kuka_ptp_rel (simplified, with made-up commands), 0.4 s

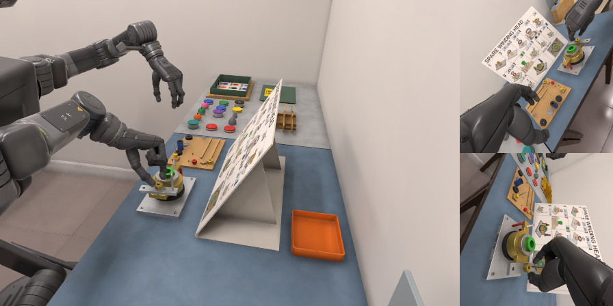R joints 115 37 -102 130 52 -71 43, 464 -73 97, 39 -30 -87, 63 78 2, 10, tips 15 29 124, 16 63 124, 7 45 63, -10 43 56, -22 42 51. L joints 92 76 -60 121 94 -75 11, 434 274 162, 0 0 -100, -81 58 0, 61, tips 15 -9 124, 24 -85 126, 6 -85 125, -10 -40 66, -21 -40 59. Torso joints 193. Base. Camera 619 -703 533, 2 87 -50, 100 -1 3

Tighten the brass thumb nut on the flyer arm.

R: PTP_REL {A1 2.95, A2 5.60, A3 6.75, A4 -9.60, A5 24.01, A6 9.46, A7 -21.40}
R: GRIP(2.8)
R: SET_thumb({thumb_x 1.1, thumb_y 3.6, thumb_z -0.5})
R: SET_index({index_x -0.5, index_y -1.6, index_z 0.1})
R: SET_middle({middle_x -0.4, middle_y -1.3, middle_z 10.3})
R: SET_ring({ring_x 0.1, ring_y -3.3, ring_z 10.1})
R: SET_little({little_x 0.6, little_y -3.0, little_z 9.1})
L: PTP_REL {A1 -0.02, A2 -0.06, A3 -0.03, A4 -0.10, A5 -0.02, A6 0.00, A7 -0.05}
